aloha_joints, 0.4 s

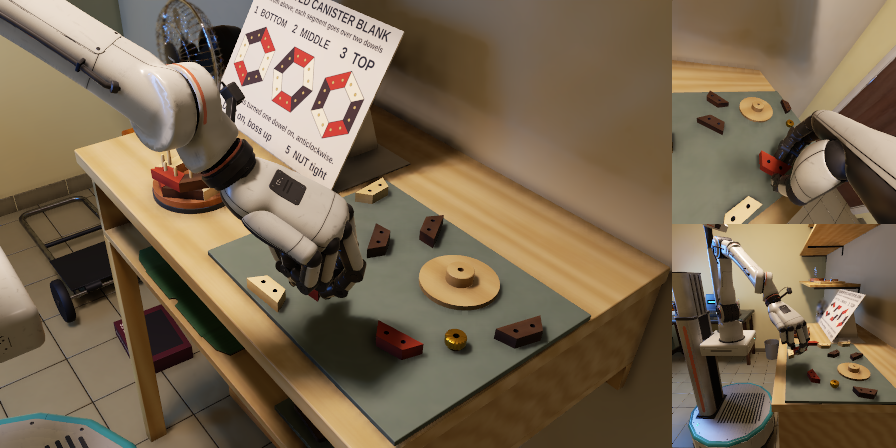R joints 49 2 118 7 26 -11, 471 -390 85, 13 9 -99, 61 -79 0, 21, tips 21 46 176, 34 88 178, 9 89 178, -13 57 85, -30 58 76. Torso joints 428. Base. Camera 67 -967 661, 50 65 -57, 80 -60 2
[0.854, 0.034, 2.061, 0.122, 0.457, -0.195, 0.16, 0.021, 0.046, 0.176, 0.034, 0.088, 0.178, 0.009, 0.089, 0.178, -0.013, 0.057, 0.085, -0.030, 0.058, 0.076, 0.428, 0.000, 0.000, 0.000]

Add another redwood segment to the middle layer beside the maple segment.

[0.747, -0.091, 2.124, 0.251, 0.590, -0.498, 0.05, 0.022, 0.059, 0.173, 0.033, 0.082, 0.176, 0.008, 0.082, 0.175, -0.014, 0.058, 0.081, -0.030, 0.059, 0.073, 0.428, 0.000, 0.000, 0.000]
